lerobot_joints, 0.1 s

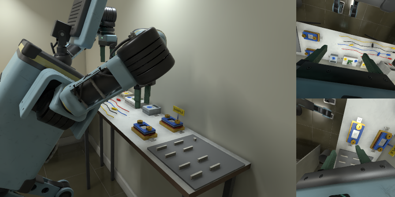R joints -1 129 61 124 126 -88 124, 384 -232 158, 0 0 -100, 87 49 0, 60. L joints 159 22 -74 100 -50 109 -90, 360 64 283, 0 0 -100, 0 100 0, 110. Torso joints 298. Base. Camera -10 -863 402, 53 80 -29, 84 -54 5
{"right_j1.pos": -0.7, "right_j2.pos": 128.7, "right_j3.pos": 61.5, "right_j4.pos": 123.7, "right_j5.pos": 126.3, "right_j6.pos": -87.5, "right_j7.pos": 123.8, "right_grip.pos": 55, "left_j1.pos": 159.4, "left_j2.pos": 21.7, "left_j3.pos": -74.5, "left_j4.pos": 100.3, "left_j5.pos": -50.2, "left_j6.pos": 108.8, "left_j7.pos": -89.9, "left_grip.pos": 100, "t1.pos": 297.9, "forward.pos": 0.0, "left.pos": 0.0, "turn_left.pos": 0.0}

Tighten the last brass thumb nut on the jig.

{"done": true}
